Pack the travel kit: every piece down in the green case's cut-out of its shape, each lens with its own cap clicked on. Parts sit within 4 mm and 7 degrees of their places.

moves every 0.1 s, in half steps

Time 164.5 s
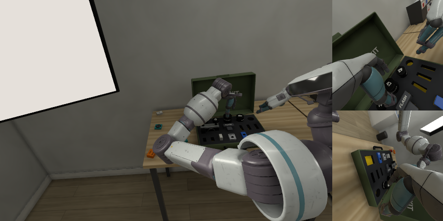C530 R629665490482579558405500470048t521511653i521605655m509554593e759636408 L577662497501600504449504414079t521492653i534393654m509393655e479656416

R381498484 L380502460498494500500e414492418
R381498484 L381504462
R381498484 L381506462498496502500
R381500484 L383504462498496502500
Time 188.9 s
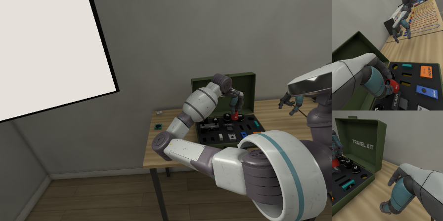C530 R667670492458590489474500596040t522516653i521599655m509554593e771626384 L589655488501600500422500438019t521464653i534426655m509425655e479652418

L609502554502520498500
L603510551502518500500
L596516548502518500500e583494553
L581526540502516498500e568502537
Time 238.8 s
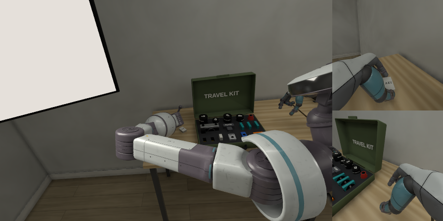C530 R667670492458590489474500596040t522516653i521599655m509554593e771625384 L483692528526575561592501460033t522479653i522408655m509445579e447616387

L500458502493508503500t499506500i499493500m500500507
L500458502486516507500t499503500m500500507e500462500
L501464504479526512500m500500508
L503472507472532516500m500500507
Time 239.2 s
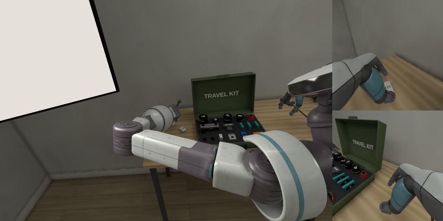C530 R667670492458590489474500596040t522516653i521599655m509554593e771625384 L483685528528583548585502447040t521483653i521401655m509445588e446609387

L505482507469540522500m500501506
Re500498500 L508484508465546527500e522450531
L508488508466548534500m500500502e528450539
L511490506470548536500e530454539
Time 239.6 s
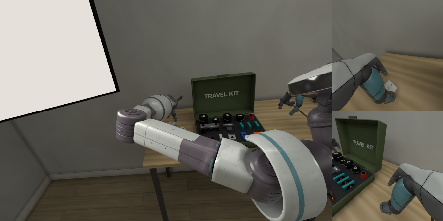C530 R667670492458590489474500596040t522516653i521599655m509554593e771625384 L485682529519597517562502421039t521483653i521401655m509446593e451599393

L511496505473548539500
L511496505475548542500
L512496503478548542500e524490532
L512498501484548544500e516500522
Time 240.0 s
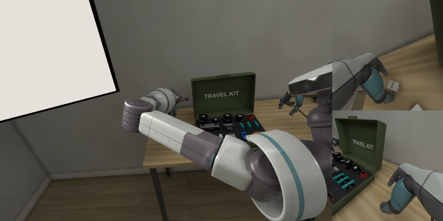C530 R667670492458590489474500596040t522516653i521599655m509554593e771625384 L486682528490599498529501404039t521483653i521401655m509446593e457593401

L513500497490548545500
L515500497492548547500e510498512
L513502495496548548500e501510504
L513504495500548545500e497506497
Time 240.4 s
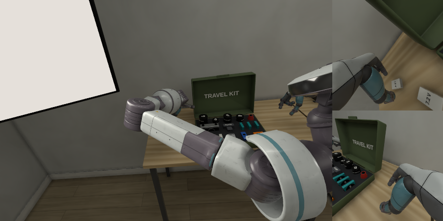C530 R667670492458590489474500596040t522516653i521599655m509554593e771625384 L488682528455589504492501400039t521483653i521401655m509446593e459594403

L510510492505546542500e493504492
L510510494508542539500e483526484
L508522492508532530500
L503524497507524522500
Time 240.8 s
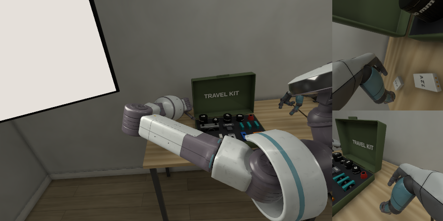C530 R667670492458590489474500596040t522516653i521599655m509554593e771625384 L489684527437574524464500407039t521483653i521401655m509446593e456598401

L500528498505516513500
L502526498
L500518498502502502500
L500506500
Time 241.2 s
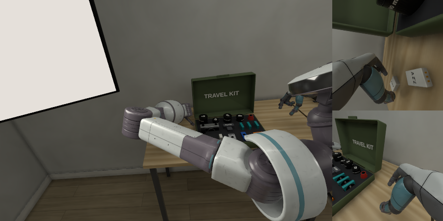C530 R667670492458590489474500596040t522516653i521599655m509554593e771625384 L489688527435570529459500409039t521483653i521401655m509446593e455601400

L500502500
hold
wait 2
L500506500t500496500i500504500
L502512500500498498500t500495500i500505500
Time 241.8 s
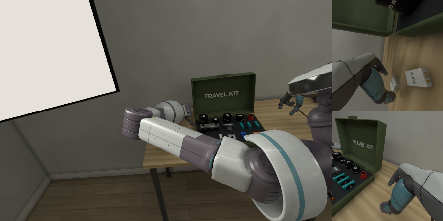C530 R667670492458590489474500596040t522516653i521599655m509554593e771625384 L489689527435570529459500409039t521483653i521402655m509446593e455602401

L502520500500496498500t500495500i500505500
L502526500t500496500i501506500
L502522500t500496500i501506500
L500516500i501506500
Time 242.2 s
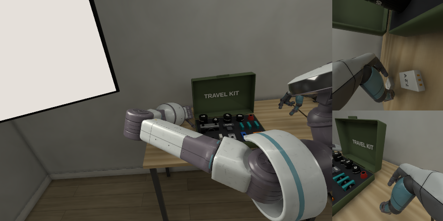C530 R667670492458590489474500596040t522516653i521599655m509554593e771625384 L489694527435571528461501408030t521477653i522409655m509446593e456605402

L500508498t500496500i500506500
L500504498t500496500i500506500
Lt500496500i500506500
Lt500496500i501506500
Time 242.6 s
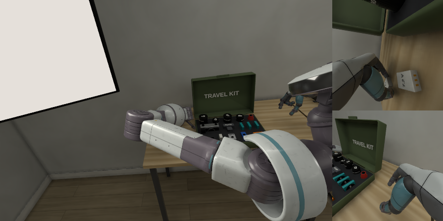C530 R667670492458590489474500596040t522516653i521599655m509554593e771625384 L489695527435571528461501408022t521473653i523416655m509446593e456606402

Lt500495500i501506500
Lt500495500i501506500
Lt500497499i500504499
Lt500492498i501509497m500500497
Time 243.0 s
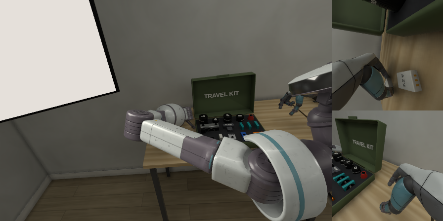C530 R667670492458590489474500596040t522516653i521599655m509554593e771625384 L489695527435571528461501408018t521470653i523419655m509446593e456606402

Lt501487497i502514496m500501496
Lt500492498i501508498
L500492500m500500496e503486503
L500480500m500500496e502480500
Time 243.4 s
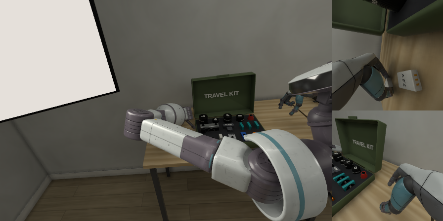C530 R667670492458590489474500596040t522516653i521599655m509554593e771625384 L489693527435571528461501408017t521470653i523420655m509446588e456605402

L505462497499498496500t501491499i501508498m500500496
L511452486494498490500t501492499i501507498m500500496
L524436473492496480500t501491499i501508498m500500496
L539438453488492469500t501489498i501510497m500500496
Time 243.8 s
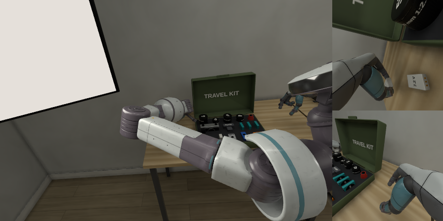C530 R667670492458590489474500596040t522516653i521599655m509554593e771625384 L493683522443579524463501407017t521470653i523420655m509446583e454599398

L553438436485488456500t501487497i502512496m500500496e476464452
L562442423481486445500t501485497i502514496m500499497e472470443
L565448416480486440500t502484496i503516495e467488435
L568452412481486438500t502482496i503518495m500499499e465502433
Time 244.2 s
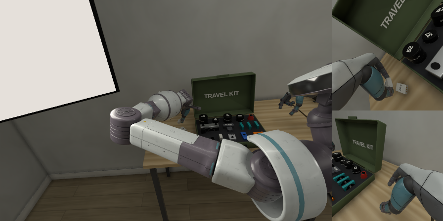C530 R667670492457590489474500596040t522516653i521599655m509554593e771625384 L508672505477597508473502404016t521469653i524420654m509445579e448594386

L566458412483486437500m500499499e466508429
L566462412485486437500
L567466410485486435500
L567464410488486434500
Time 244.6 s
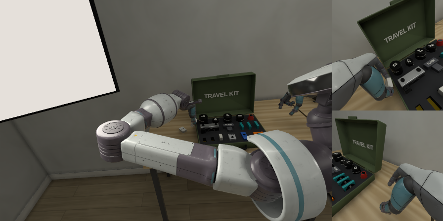C530 R667670492457590489474500596040t522516653i521599655m509554593e771625384 L525663485523597498484502401017t521469653i524420655m509444579e440598370

L565474410489486436500e472532414
L564484412491486437500
L561506417492486441500
L552532429495488450500
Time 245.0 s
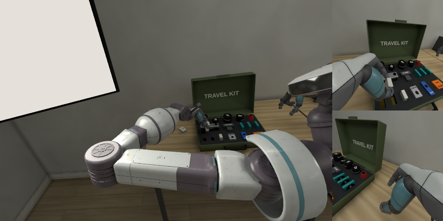C530 R667670492457590489474500596040t522516653i521599655m509554593e771625384 L540661466562579498495501400017t521469653i524421655m509444579e435606352

L535552454497494467500
L515560479498498483500
L506550493t502485497i502514496
L502534498t502491498i501509498e501504506
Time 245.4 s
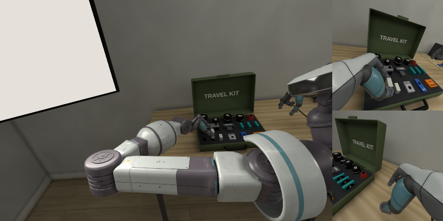C530 R667670492458590489474500596040t522516653i521599655m509554593e771625384 L544671462570571498496501400017t521469653i524420655m509444579e434611348

L500518498500500498500t502493498i501507498e501500504
L500508500e500496502
hold
hold
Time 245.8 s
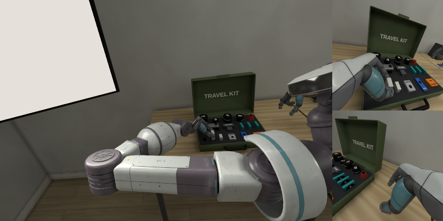C530 R667670492458590489474500596040t522516653i521599655m509554593e771625384 L544673462571570498497501400018t522470653i524420655m509444579e434611349

hold
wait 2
L500502502498500502500
L499506504495500503500
L501506504493500503500
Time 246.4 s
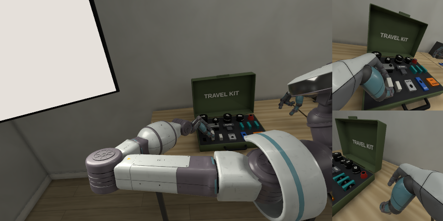C530 R667670492458590489474500596040t522516653i521599655m509554593e771625384 L543674462570571496497498400018t522470653i524420655m509444579e434611350

L501506504493500503500
L499508504
L500512502
L500512500
